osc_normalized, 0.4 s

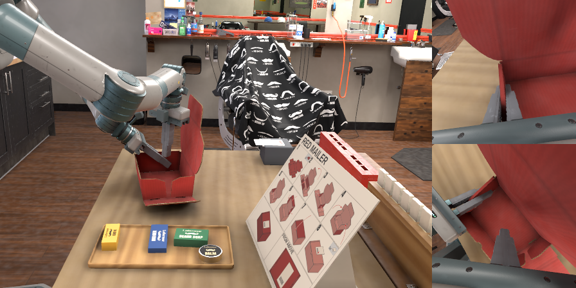R 581 -22 120, -5 13 -99, 67 -73 -13, 0. L 599 108 34, 77 1 -64, 1 -100 0, 9. Base. Camera 397 -1377 594, 24 92 -31, 97 -24 3

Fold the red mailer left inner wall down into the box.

[0.047, 0.453, -0.029, 0.100, 0.099, -0.793, 1.00, 0.001, 0.002, -0.001, 0.000, 0.000, 0.000, 0.92, 0.000, 0.000, 0.000]
